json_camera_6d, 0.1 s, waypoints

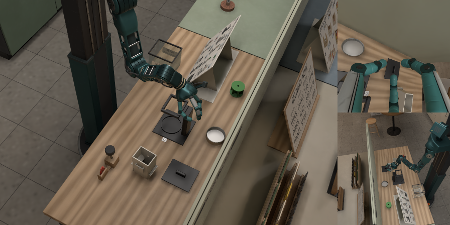R 119 17 1809, 39 90 21, -61 42 -68, 40, tips 0 -28 153, 24 14 152, -24 14 152. Base. Camera 1733, 5 -58 -81
{"arm": {"position": [0.119, 0.017, 1.809], "rotation": [0.695, -0.132, -0.707, -0.607, 0.419, -0.675], "gripper": 0.040, "thumb": [0.000, -0.028, 0.153], "index": [0.024, 0.014, 0.152], "middle": [-0.024, 0.014, 0.152]}, "base": [0.000, 0.000, 0.000]}

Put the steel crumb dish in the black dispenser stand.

{"arm": {"position": [0.149, -0.002, 1.819], "rotation": [0.761, -0.193, -0.620, -0.500, 0.434, -0.749], "gripper": 0.040, "thumb": [0.000, -0.028, 0.153], "index": [0.025, 0.015, 0.152], "middle": [-0.025, 0.015, 0.152]}, "base": [0.000, 0.000, 0.000]}
